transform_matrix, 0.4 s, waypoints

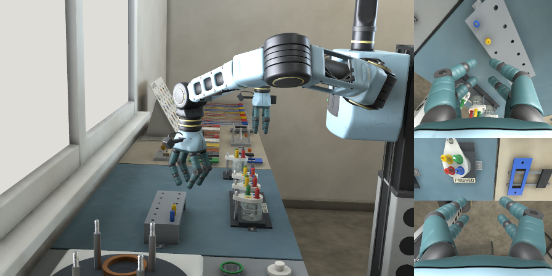R 320 -356 971, 0 0 -100, 9 -100 0, 55, tips 18 -35 131, 19 35 131, -19 36 131, -19 -35 131. L 494 225 939, -1 -1 -100, 85 -53 0, 20, tips 19 18 131, 19 -18 131, -19 -18 131, -19 18 131. Base. Camera 325 1374 1313, 11 -97 -22, -99 -12 3
right matrix: 0.996 0.094 0.001 0.320 0.094 -0.996 0.001 -0.356 0.001 -0.001 -1.000 0.971; gripper: 0.055; thumb: 0.018 -0.035 0.131; index: 0.019 0.035 0.131; middle: -0.019 0.036 0.131; ring: -0.019 -0.035 0.131
left matrix: 0.532 0.847 -0.008 0.494 0.847 -0.532 -0.007 0.225 -0.010 -0.003 -1.000 0.939; gripper: 0.020; thumb: 0.019 0.018 0.131; index: 0.019 -0.018 0.131; middle: -0.019 -0.018 0.131; ring: -0.019 0.018 0.131
base: 0.000 0.000 0.000

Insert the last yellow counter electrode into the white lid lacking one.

right matrix: 0.996 0.094 0.000 0.320 0.094 -0.996 0.001 -0.356 0.000 -0.001 -1.000 0.971; index: 0.019 0.036 0.131; ring: -0.019 -0.036 0.131
left matrix: 0.645 0.765 0.002 0.515 0.765 -0.645 0.002 0.241 0.003 0.000 -1.000 0.897; gripper: 0.019; index: 0.019 -0.017 0.131; middle: -0.019 -0.017 0.131
